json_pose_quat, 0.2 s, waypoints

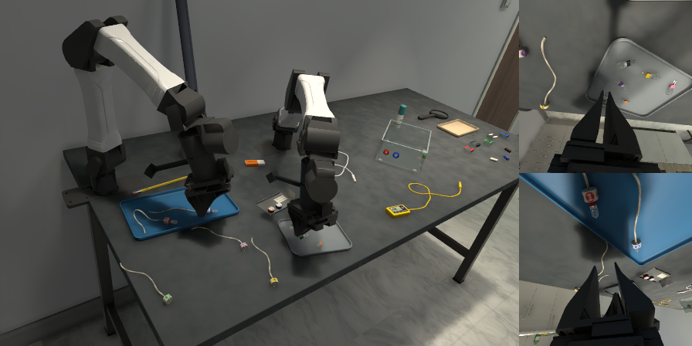R 318 -153 65, 24 28 -93, -78 63 -1, 30. L 465 29 37, 21 0 -98, 6 100 1, 8. Camera 941 -508 634, -65 54 -54, 57 81 12
{"right": {"position": [0.318, -0.153, 0.065], "rotation": [0.173, -0.423, 0.886, 0.077], "gripper": 0.030}, "left": {"position": [0.465, 0.029, 0.037], "rotation": [0.105, 0.030, 0.994, 0.002], "gripper": 0.008}}

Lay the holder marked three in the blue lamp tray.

{"right": {"position": [0.336, -0.174, 0.071], "rotation": [0.172, -0.391, 0.902, 0.071]}, "left": {"position": [0.457, 0.031, 0.052], "rotation": [0.134, 0.074, 0.988, 0.007], "gripper": 0.003}}
